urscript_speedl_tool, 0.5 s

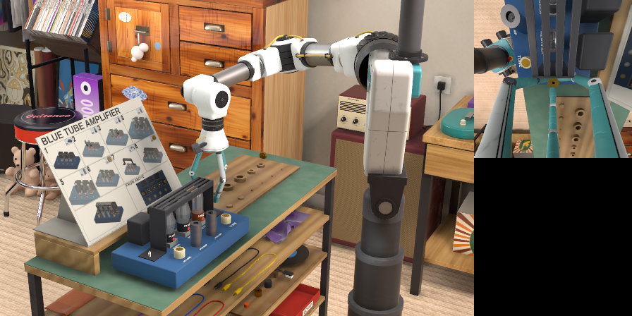R -61 887 1954, 0 100 -2, -49 1 87, 19, tips 0 -14 199, 14 9 199, -15 9 200. Base. Camera 992, 0 37 93, 100 -1 0

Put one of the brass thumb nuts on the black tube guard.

speedl(in_tool([-0.003, 0.001, 0.001, 0.00, 0.00, 0.00]), a=5)
rq_move(249)
set_thumb([0.000, -0.004, 0.001])
set_index([0.000, 0.000, 0.000])
set_middle([0.000, 0.000, 0.000])
set_base([0.000, 0.000, 0.000])
